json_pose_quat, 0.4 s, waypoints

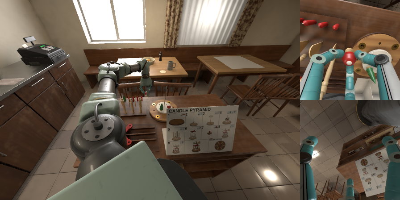R 402 -204 391, 0 0 -100, 0 100 0, 142, tips 0 -82 147, 71 41 147, -71 41 147. L 428 650 153, 3 -3 -100, 99 16 3, 26, tips 0 19 147, 19 -12 147, -19 -11 146. Base. Head 56 41. Camera 72 72 671, 42 62 -66, 83 -56 0
{"right": {"position": [0.402, -0.204, 0.391], "rotation": [0.001, 0.000, -1.000, 0.000], "gripper": 0.142, "thumb": [0.000, -0.082, 0.147], "index": [0.071, 0.041, 0.147], "middle": [-0.071, 0.041, 0.147]}, "left": {"position": [0.428, 0.650, 0.153], "rotation": [0.020, 0.647, 0.762, 0.000], "gripper": 0.026, "thumb": [0.000, 0.019, 0.147], "index": [0.019, -0.012, 0.147], "middle": [-0.019, -0.011, 0.146]}, "base": [0.000, 0.000, 0.000], "head": [0.980, 0.721]}

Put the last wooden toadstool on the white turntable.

{"left": {"position": [0.462, 0.598, 0.135], "rotation": [0.017, 0.762, 0.648, -0.004], "gripper": 0.012, "thumb": [0.000, 0.009, 0.142], "index": [0.005, -0.003, 0.140], "middle": [-0.005, -0.004, 0.139]}, "head": [0.977, 0.721]}
